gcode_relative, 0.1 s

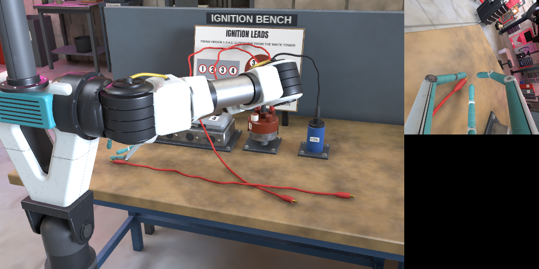R 434 130 45, -1 81 -59, 86 31 41, 30, tips 0 -22 200, 18 11 199, -18 11 199. Base. Camera -615 -611 699, 84 34 -43, 36 -93 -4

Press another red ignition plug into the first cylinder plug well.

G91 G1 X0.3 Y-3.0 Z-6.1 A0.0 B0.0 C0.0 S30.3
